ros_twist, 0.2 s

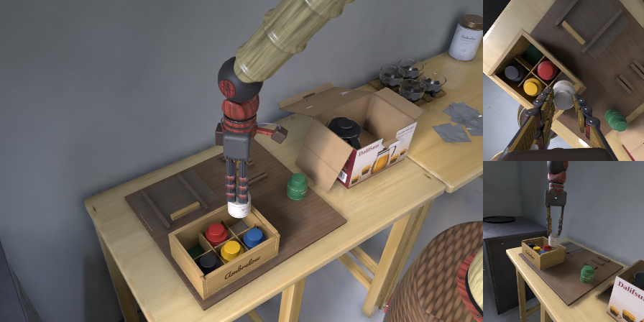R 576 30 925, 0 0 -100, 48 -88 0, 34. Camera 144 580 1640, 45 -58 -67, -78 -62 1

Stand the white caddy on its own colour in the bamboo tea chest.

twist: {linear: {x: -0.004, y: -0.003, z: -0.072}, angular: {x: 0.00, y: 0.00, z: 0.00}}
gripper: {position: 0.029}
